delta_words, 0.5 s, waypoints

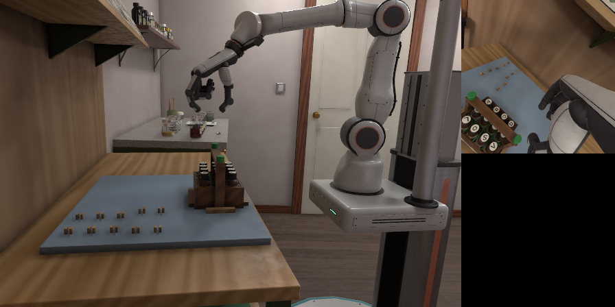R -62 83 1048, 0 100 1, -95 0 -30, 36, tips 19 27 165, 21 107 167, 8 62 105, -14 57 91, -31 56 81. Base. Camera 365, 1 21 98, 100 -2 0

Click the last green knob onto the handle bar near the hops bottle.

R left 3 down 10 near 3 tipaway 0 open 1t502499500i500500500m500500500r500500502l501500503 B500500500
